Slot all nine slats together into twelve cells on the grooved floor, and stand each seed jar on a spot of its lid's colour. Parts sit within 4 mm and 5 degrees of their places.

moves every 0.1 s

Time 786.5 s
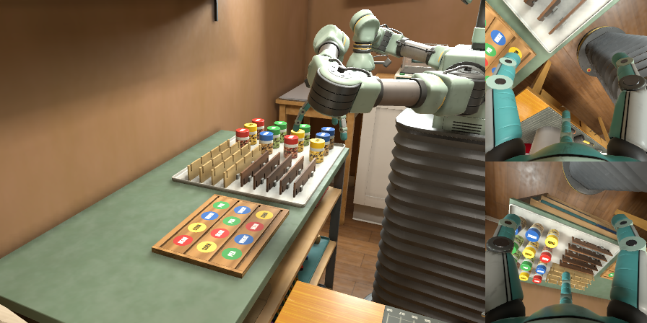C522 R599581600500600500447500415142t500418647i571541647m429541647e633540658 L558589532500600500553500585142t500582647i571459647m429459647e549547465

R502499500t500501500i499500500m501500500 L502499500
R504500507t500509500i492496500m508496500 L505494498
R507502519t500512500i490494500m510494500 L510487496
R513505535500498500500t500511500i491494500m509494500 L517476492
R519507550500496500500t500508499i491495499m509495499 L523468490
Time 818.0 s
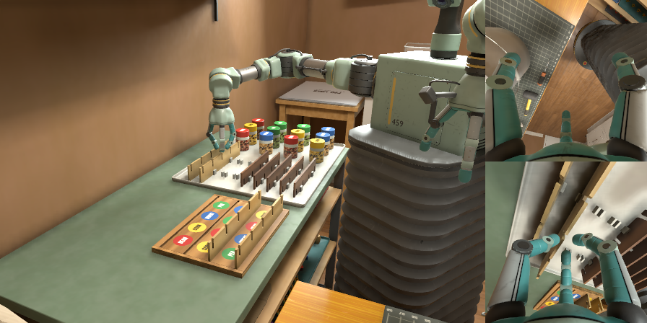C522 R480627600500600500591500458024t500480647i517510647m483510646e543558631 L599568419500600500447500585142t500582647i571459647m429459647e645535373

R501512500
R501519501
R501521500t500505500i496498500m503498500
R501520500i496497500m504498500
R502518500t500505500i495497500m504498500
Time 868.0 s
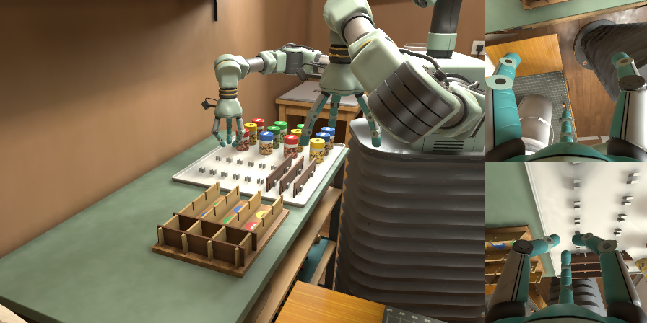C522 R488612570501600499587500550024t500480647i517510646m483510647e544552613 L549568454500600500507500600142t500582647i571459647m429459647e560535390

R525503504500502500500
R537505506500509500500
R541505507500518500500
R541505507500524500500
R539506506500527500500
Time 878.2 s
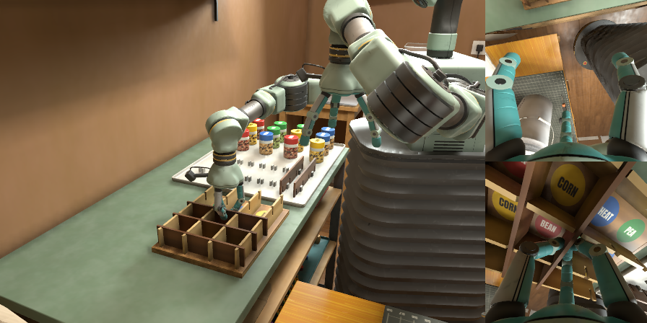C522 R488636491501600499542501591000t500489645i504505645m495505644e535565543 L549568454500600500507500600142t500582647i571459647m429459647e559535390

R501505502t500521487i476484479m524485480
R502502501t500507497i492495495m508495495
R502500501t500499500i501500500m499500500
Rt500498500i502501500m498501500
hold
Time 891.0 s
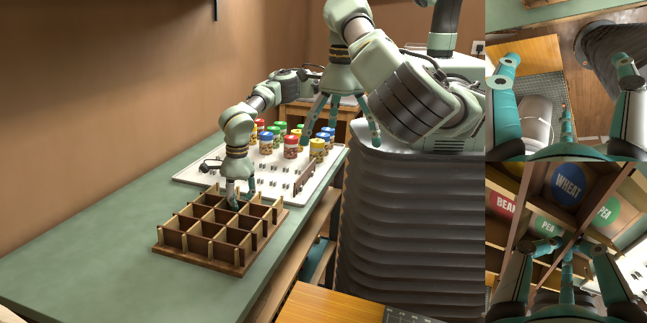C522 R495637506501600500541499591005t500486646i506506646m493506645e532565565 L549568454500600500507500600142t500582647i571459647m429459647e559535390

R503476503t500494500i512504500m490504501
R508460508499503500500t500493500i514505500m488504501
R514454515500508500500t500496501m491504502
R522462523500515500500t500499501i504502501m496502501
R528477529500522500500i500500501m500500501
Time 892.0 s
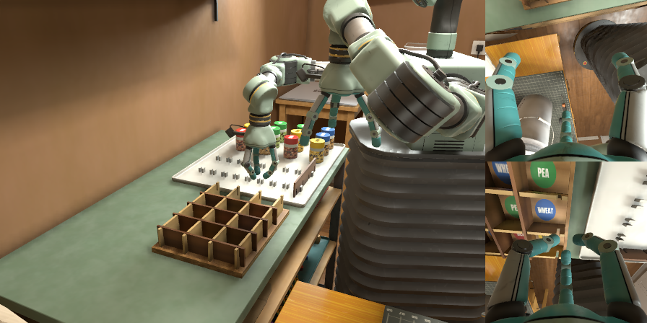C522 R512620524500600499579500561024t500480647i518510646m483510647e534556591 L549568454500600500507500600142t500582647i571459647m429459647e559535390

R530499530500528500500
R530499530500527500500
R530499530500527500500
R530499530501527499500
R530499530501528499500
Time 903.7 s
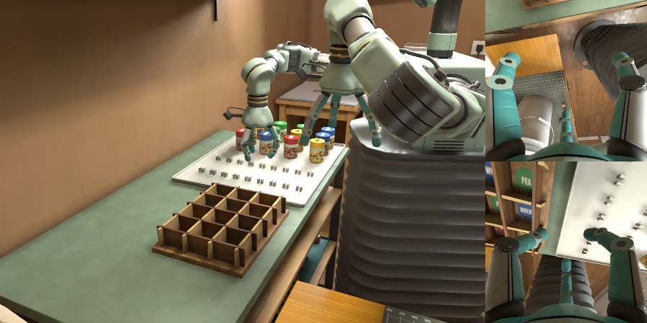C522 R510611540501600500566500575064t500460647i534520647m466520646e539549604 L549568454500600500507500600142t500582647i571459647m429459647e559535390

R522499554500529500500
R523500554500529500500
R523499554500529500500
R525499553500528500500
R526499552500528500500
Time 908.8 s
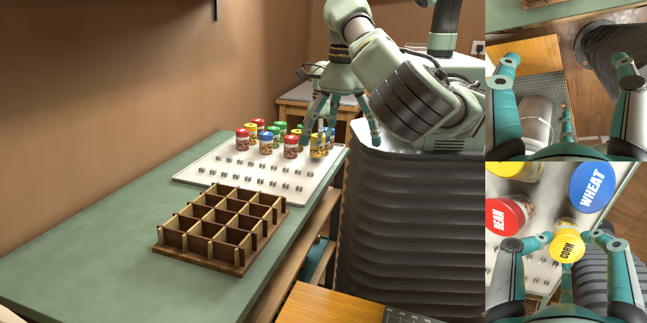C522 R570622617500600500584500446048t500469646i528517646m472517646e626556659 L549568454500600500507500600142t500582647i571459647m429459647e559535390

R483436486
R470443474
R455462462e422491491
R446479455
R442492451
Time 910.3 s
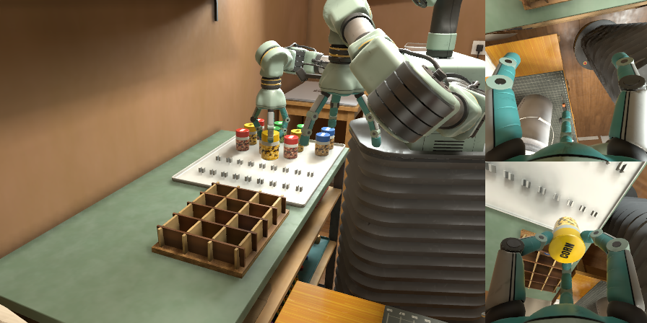C522 R520601548501600500584500446048t500469646i528517646m472517646e544552613 L549568454500600500507500600142t500582647i571459647m429459647e560535390

R492499424
R493499424
R494500426
R495506434
R496514446
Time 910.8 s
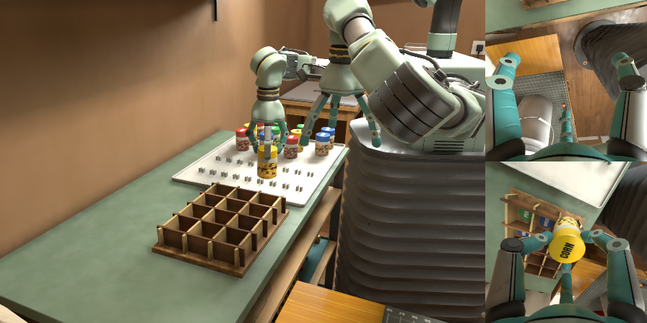C522 R516601515501600501584500446048t500469646i528517646m472517646e532552582 L549568454500600500507500600142t500582647i571459647m429459647e560535390

R498518466
R499516484
R500509496
Ri461474472m538475474
R501499501
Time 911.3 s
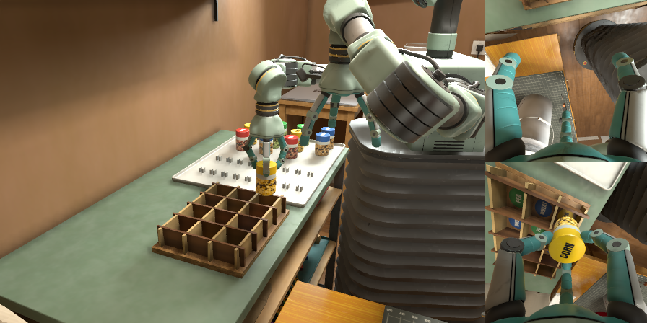C522 R515608505501600500584500446048t500469646i528517646m472517646e531556573 L549568454500600500507500600142t500582647i571459647m429459647e559535390

hold
hold
hold
hold
R502498503
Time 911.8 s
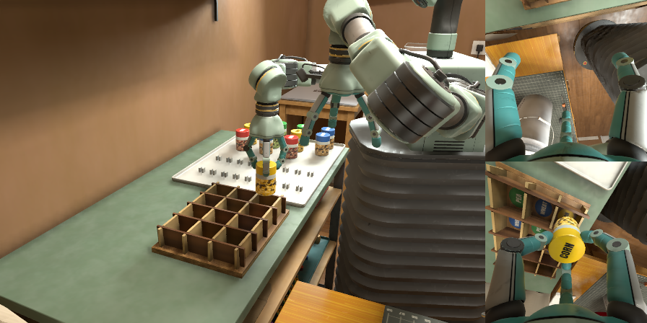C522 R515608505500600500584500446048t500469646i528517646m472517646e531556573 L549568454500600500507500600142t500582647i571459647m429459647e559535390

R502498503
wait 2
R501498501
hold
R501500501
R501508502
R501517502500500501500
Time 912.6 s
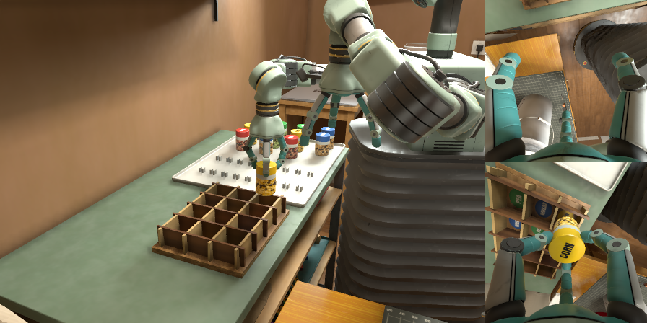C522 R515609506500600500584500446048t500469646i528517646m472517646e531557574 L549568454500600500507500600142t500582647i571459647m429459647e559535390

R501526502
R501530501
R501532501
R502531501
R501524501
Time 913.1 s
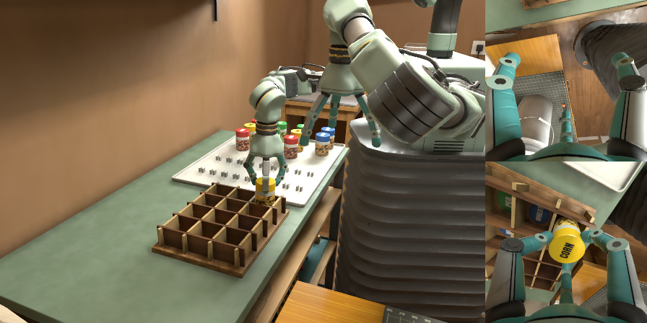C522 R515622506500600500584500446048t500469646i528517646m472517646e532566574 L549568454500600500507500600142t500582647i571459647m429459647e559535390

R501516501t500525489i469479482m530480482
Rt500509497i488492496m511492496
Rt500499500i501500500m499500500
Rt500499500i502501500m498501500
Rt500498500i503502500m498502500
Rt500497500i503502500m497502500
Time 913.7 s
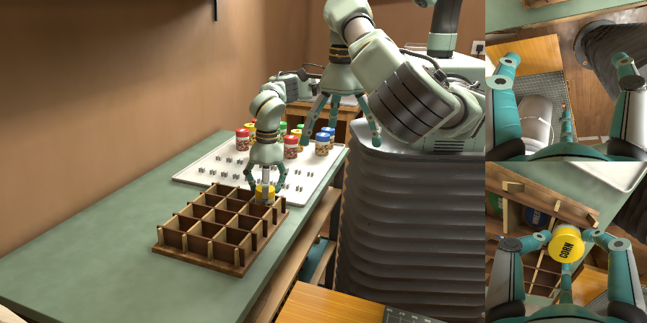C522 R515627506500600500584500446054t500465646i531518646m469518646e532569574 L549568454500600500507500600142t500582647i571459647m429459647e559535390

Rt500495500i504502500m496503500
Rt500495500m497502500
R501496501t500497500m498501500
R501487501e499496497
R501474503
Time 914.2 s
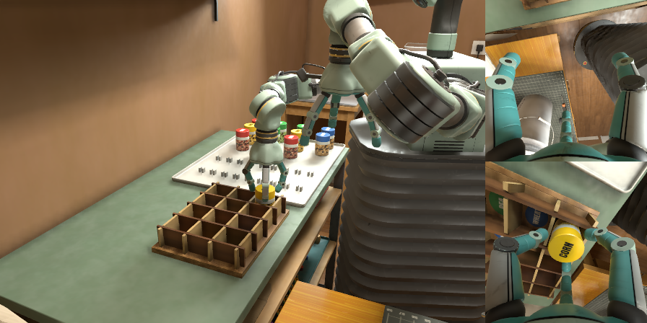C522 R515626506500600500584500446063t500460646i534520646m466520646e532568574 L549568454500600500507500600142t500582647i571459647m429459647e559535390

R501461513
R500456528
R498465550
R497480567
R496493577
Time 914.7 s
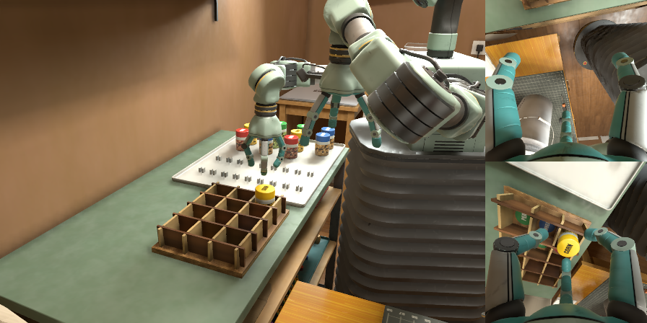C522 R514611521499600500584501446063t500460646i534520646m466520646e534559588 L549568454500600500507500600142t500582647i571459647m429459647e559535390

R496497579
R496499579
R496499578
R498499579
R499499579
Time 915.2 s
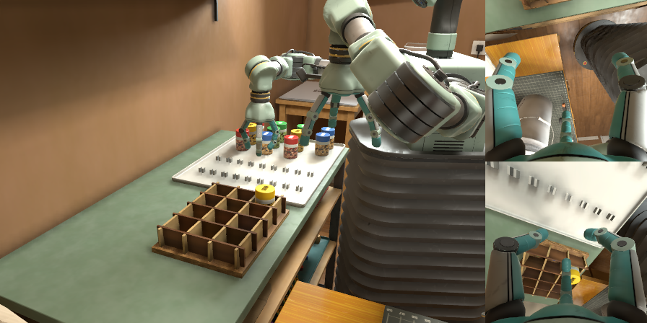C522 R512611552499600500584500446063t500460646i534520646m466520646e546557617 L549568454500600500507500600142t500582647i571459647m429459647e560535390

R503499579
R508499578
R514498577
R521499576
R528499574
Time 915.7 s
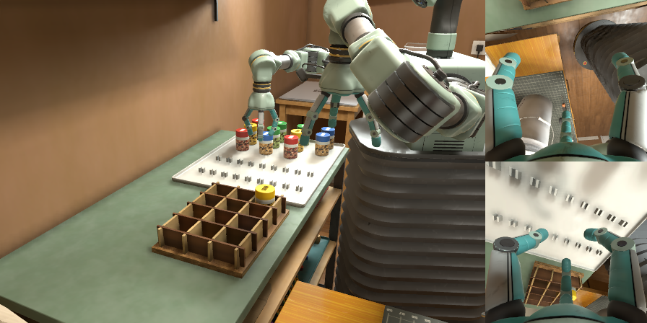C522 R514611587499600500584500446063t500460646i534520646m466520646e566555640 L549568454500600500507500600142t500582647i571459647m429459647e560535390

R534499571
R541498566
R547499562
R554499556
R559499552
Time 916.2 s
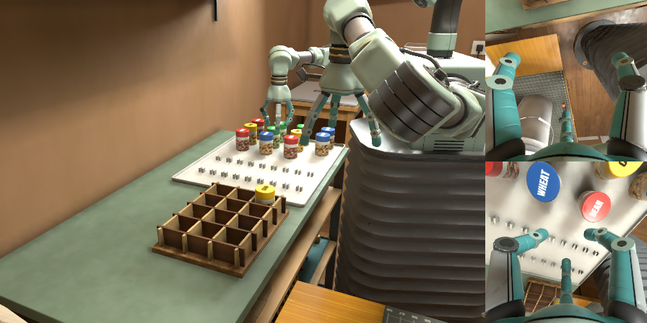C522 R531611617499600500584500446063t500460646i534520646m466520646e596555655 L549568454500600500507500600142t500582647i571459647m429459647e560535390

R563499546
R566499543
R567499541
R568499540
R568500540
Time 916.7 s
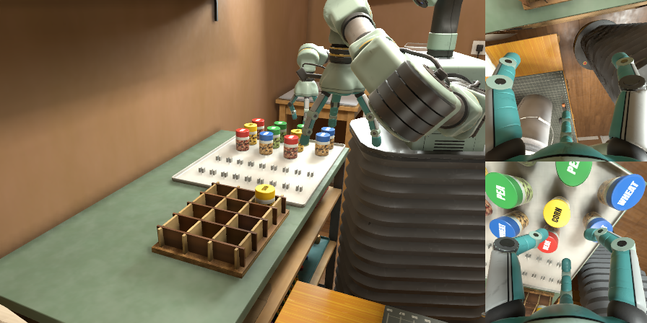C522 R562611640499600500584501446063t500460646i534520646m466520646e631556659 L549568454500600500507500600142t500582647i571459647m429459647e559535390

R566503538
R558512534e559503485 Le499501500
R546521527
R529524516
R514520508
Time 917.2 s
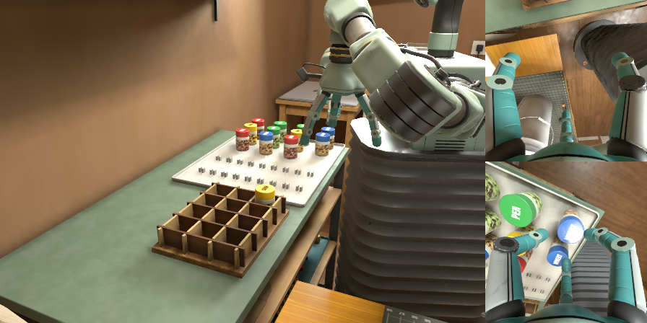C522 R585616653499600500584500446063t500460646i534520646m466520646e657557653 L549568454500600500507500600142t500582647i571459647m429459647e559535390

R505512501
hold
hold
R501498499
hold
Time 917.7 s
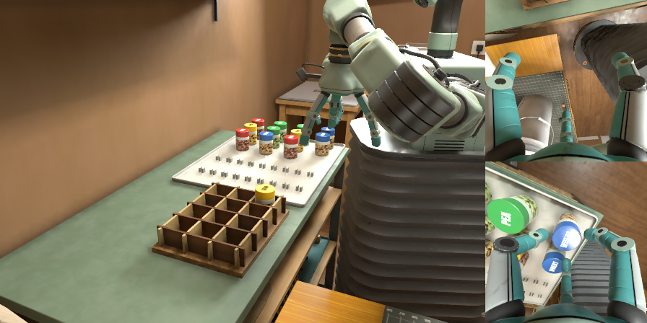C522 R587621655499600500584500446063t500460646i534520646m466520646e658557652 L549568454500600500507500600142t500582647i571459647m429459647e559535390

hold
hold
R500498498
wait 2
R501499498
hold
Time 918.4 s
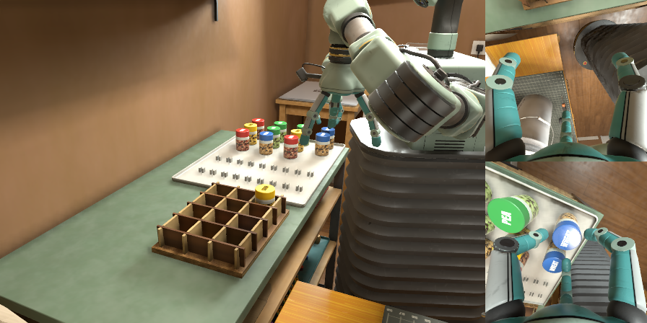C522 R587621654499600500584500446063t500460646i534520646m466520646e657557652 L549568454500600500507500600142t500582647i571459647m429459647e559535390

hold
hold
R501507499
R502515499t500504500i497498500m503498500
R502521499i496497500m504497500
R501520499t500504500
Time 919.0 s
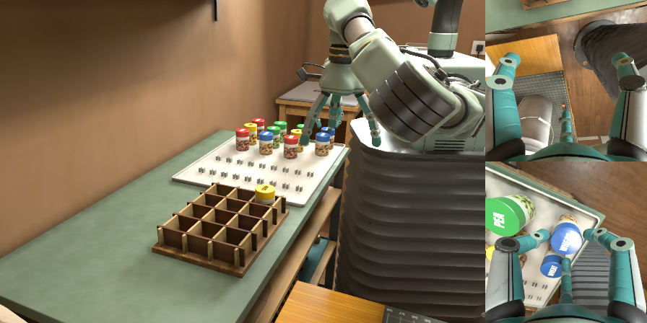C522 R587625654500600500584500446059t500463646i533519647m468519646e657558652 L549568454500600500507500600142t500582647i571459647m429459647e559535390

R501513499t500504500i496498500m504498500
R501506499t500504500i496498500m504498500
Rt500504500i500501500m504498500
Rt500506499i492495498m508495498
Rt500519493i475486489m523486489
Rt500530486i462478477m536479478
Rt500533483i460477473m539477474
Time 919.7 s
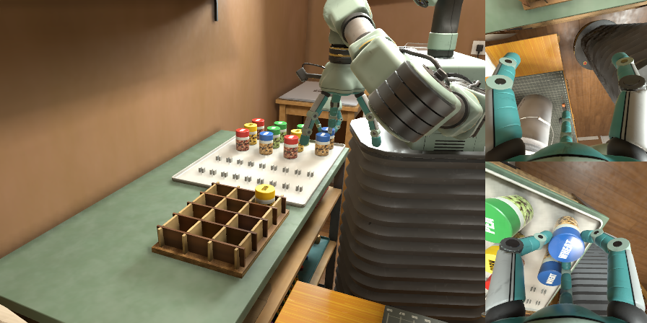C522 R587629654499600500584500446049t500468646i528517646m472516646e657558652 L549568454500600500507500600142t500582647i571459647m429459647e559535390

Rt500532484i461477474
hold
Ri462476475
hold
R501496499
R501486499e499501500
R501472499e499497500
R498453498e499494501
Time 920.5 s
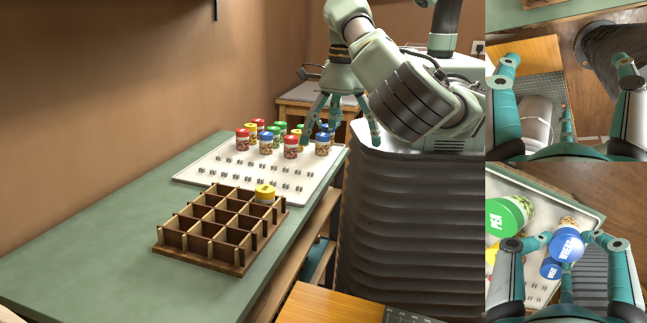C522 R587624654499600500584500446048t500468646i528517646m473516646e657558652 L549568455500600500507500600142t500582647i571459647m429459647e559535390

R494438495e493489504
R480436486e475489509 Le500499500
R464444476e455492514
R448464466500499499500
R439481461
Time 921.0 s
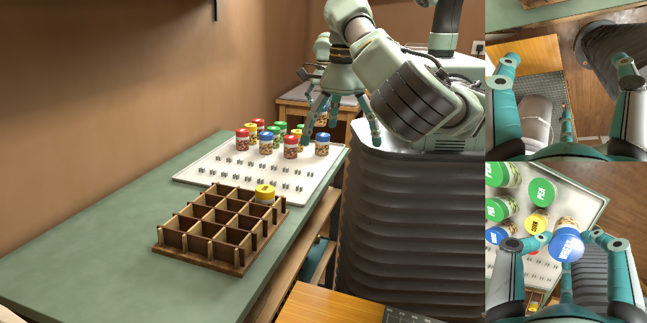C522 R573601645500600500584500446048t500468646i528517646m473516646e645555656 L549568454500600500507500600142t500582647i571459647m429459647e559535390

R435493458
R435497457
R435498455
R437498453
R440498450
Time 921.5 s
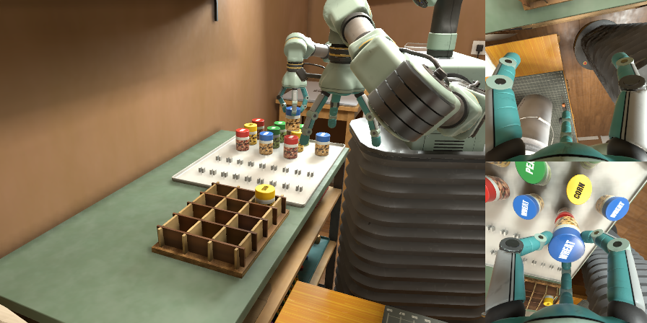C522 R544601626501600500584500446048t500468646i528517646m473516646e609555658 L549568454500600500507500600142t500582647i571459647m429459647e559535390

R443498447
R447498442e426499474 Le500500500
R452498438
R458497434
R462497431
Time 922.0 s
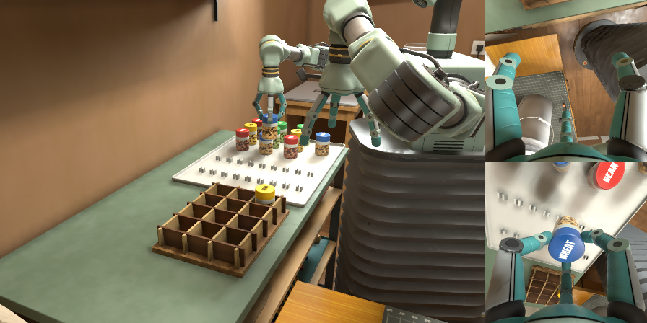C522 R521601600501600500584500446048t500468646i528517646m473516646e576555646 L549568454500600500507500600142t500582647i571459647m429459647e560535390

R467498428
R471498426
R476498425
R480498424
R484498424
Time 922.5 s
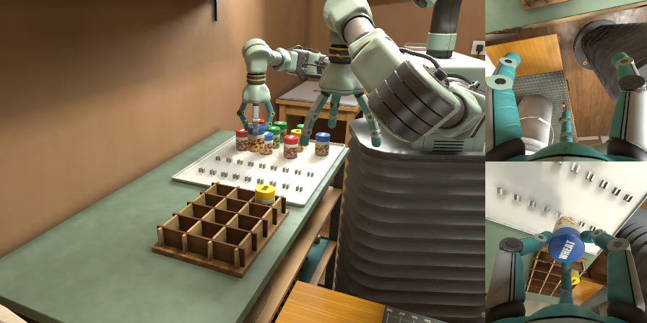C522 R509601567500600500584500446048t500468646i528517646m473516646e551555625 L549568454500600500507500600142t500582647i571459647m429459647e560535390

R486498423
R487498423
R488498423e468503432
R488499423
R488500424
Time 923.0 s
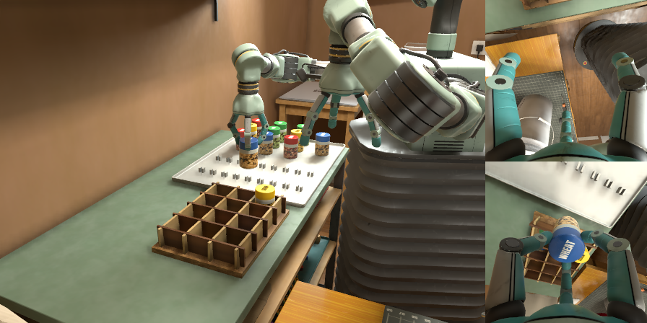C522 R502601532501600501584500446048t500468646i528517646m473516646e536556596 L549568454500600500507500600142t500582647i571459647m429459647e560535390

R489507432i462475475
R491514444
R495519466
R498517484
R501510497
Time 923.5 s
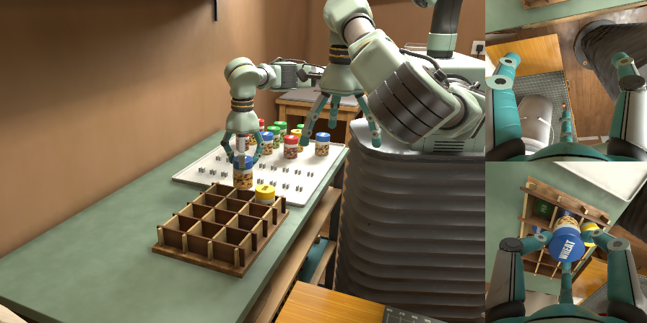C522 R499608513500600501584500446048t500468646i529517646m473516646e532559574 L549568454500600500507500600142t500582647i571459647m429459647e559535390

hold
hold
hold
hold
hold
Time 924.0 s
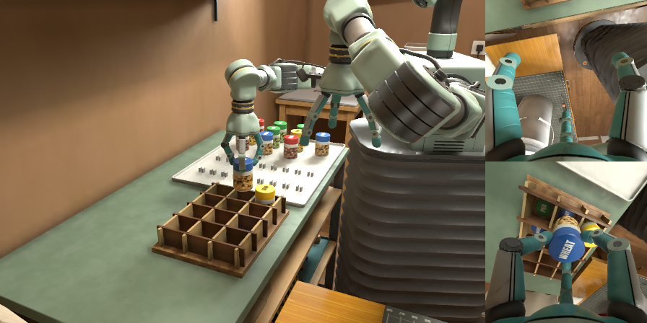C522 R499608512500600500584500446048t500468646i529517646m473516646e532560574 L549568454500600500507500600142t500582647i571459647m429459647e560535390

R501499502
R502499503
hold
R502498502
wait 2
R501507501
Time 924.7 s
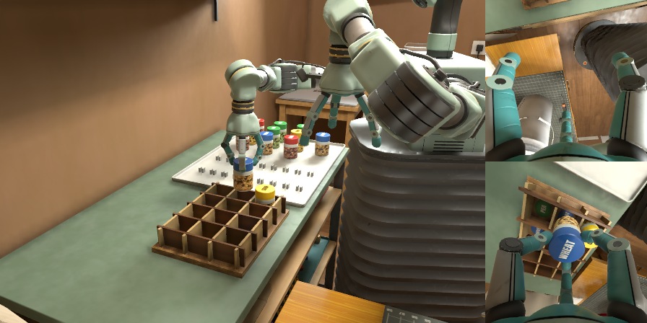C522 R499609513500600500584500446048t500468646i529517646m473516646e532560575 L549568454500600500507500600142t500582647i571459647m429459647e560535390

R501517502
R501527502
R501529502
R501531501
R501529501e503524497
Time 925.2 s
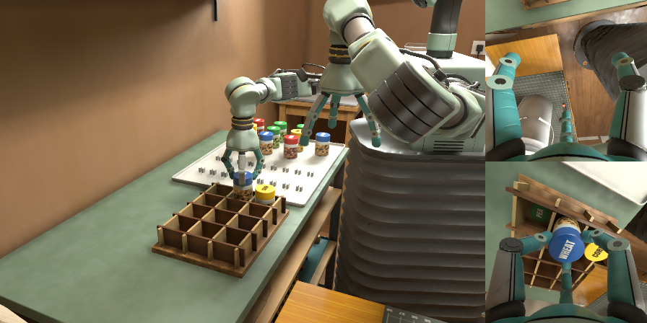C522 R499621513500600500584500446048t500468646i529517646m473516646e532567575 L549568454500600500507500600142t500582647i571459647m429459647e560535390

R502523501
R502515500t500524489i469480483m530482483
Rt500509497i489493496m511493496
R501501501t500499500i501500500m499500500
Rt500498500i501501500m498501500
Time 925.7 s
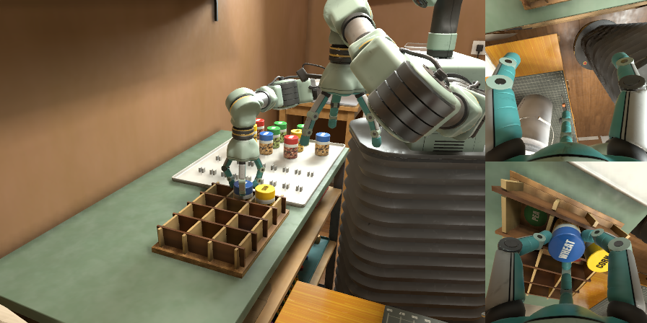C522 R499627513500600500584500446052t500466646i531517646m472517646e533573575 L549568454500600500507500600142t500582647i571459647m429459647e560535390

Rt500497500i502502500m497502500
Rt500497500i503502500m497502500
Rt500496500i503502500m495502500
Rt500497501
R502497501m497501501
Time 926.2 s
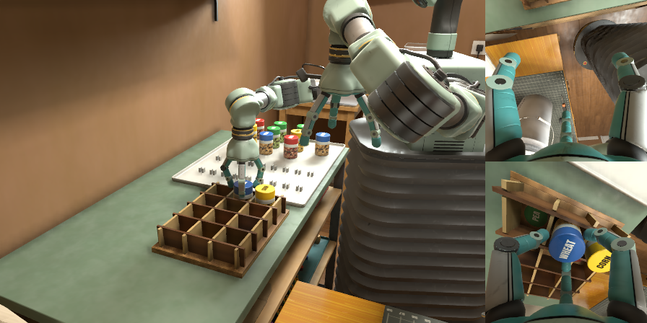C522 R499627513500600500584500446062t500461646i534520646m466520646e533573575 L549568454500600500507500600142t500582647i571459647m429459647e560535390

R502487501t500499501
R502475503t500499500
R504461513
R508457527
R512466548
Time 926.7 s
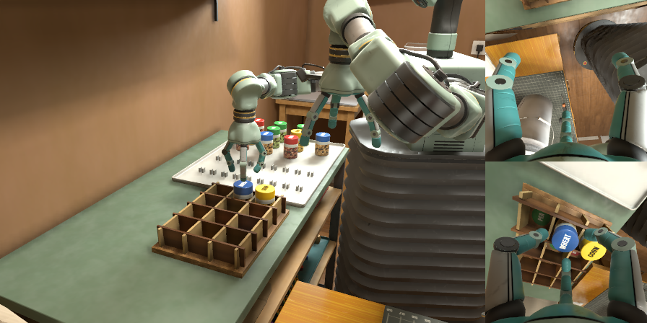C522 R500614519500600500584500446064t500460646i534520646m465520647e532566579 L549568454500600500507500600142t500582647i571459647m429459647e560535390

R517480564
R519493574e519501568
R520497576e525503569
R520499576e529503565
R520498576e533500562
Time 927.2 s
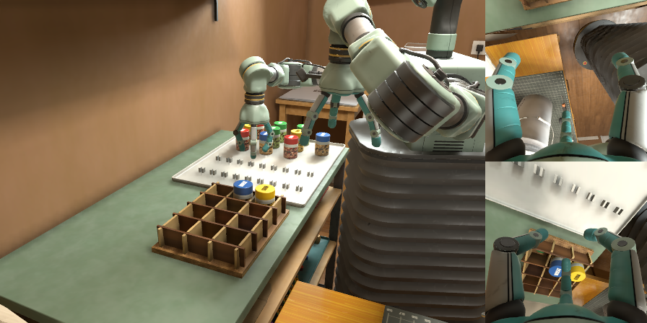C522 R508611551500600500584500446064t500460646i534520646m465520647e541564608 L549568454500600500507500600142t500582647i571459647m429459647e560535390

R520499576
R520499576
R520499576
R520499576
R520499576
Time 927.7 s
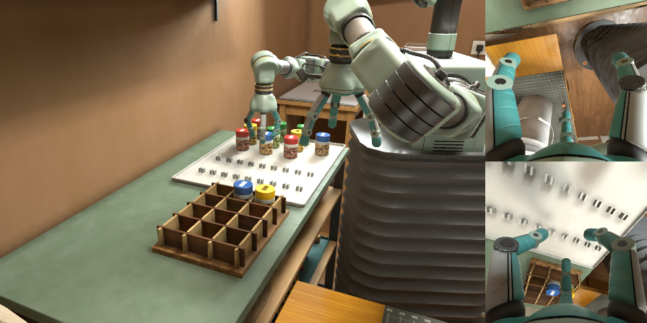C522 R517611585500600500584500446064t500460646i534520646m465520647e561563635 L549568454500600500507500600142t500582647i571459647m429459647e560535390

R520499575
R520499575
R520499575
R519499575
R519498575
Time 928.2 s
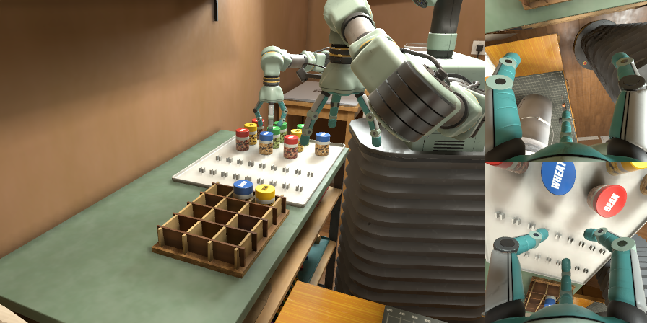C522 R524611615500600500584500446064t500460646i534520646m465520647e585560651 L549568454500600500507500600142t500582647i571459647m429459647e560535390

R520498575
R520498575
R520499575
R519499574
R520500574
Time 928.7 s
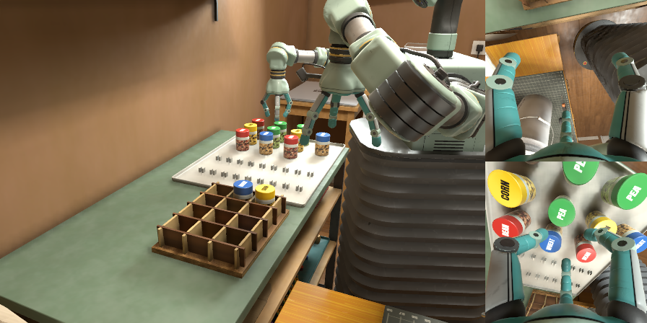C522 R534611652500600499584500446064t500460646i534520646m465520647e603558657 L549568454500600500507500600142t500582647i571459647m429459647e560535390

R519503572
R517513563
R514522550
R509524530
R505519514
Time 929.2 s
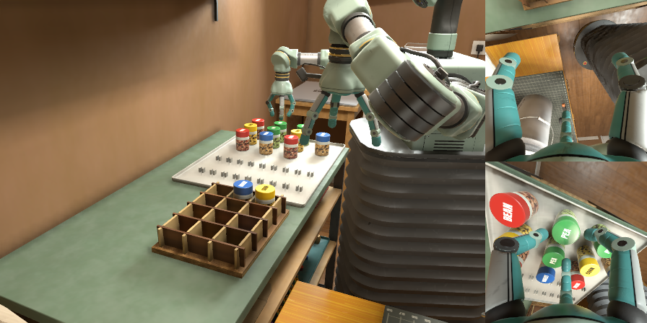C522 R540618675500600499584499446064t500460646i534520646m465520647e608558658 L549568455500600500507500600142t500582647i571459647m429459647e560535390

R502510503
hold
hold
hold
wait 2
R500498498
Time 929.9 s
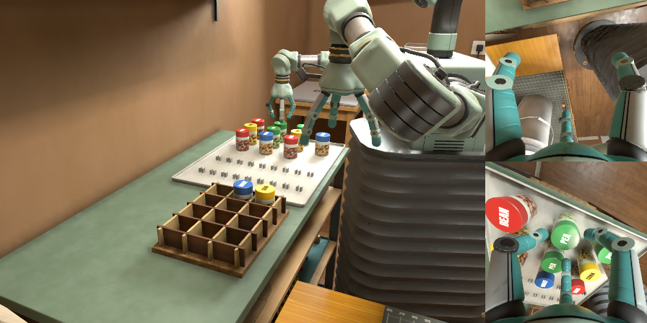C522 R540621676500600500584500446064t500460646i534520646m465520647e608559658 L549568454500600500507500600142t500582647i571459647m429459647e560535390

hold
hold
hold
R500506499
R500515499t500504500i497498501m504498500
R500522499t500505500i496498501m505497500
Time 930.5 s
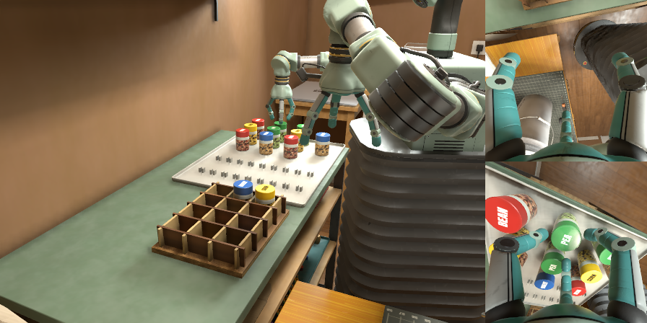C522 R539623676500600500584500446063t500461646i534520646m466520647e608560658 L549568454500600500507500600142t500582647i571459647m429459647e560535390

R501521499i496498500
R501513499t500505500i495497500m505497500
Rt500505500i495497500m505497500
Rt500501500i499499500m501499500
Rt500512496i484490494m516490494
Rt500525489i469482483m531482483
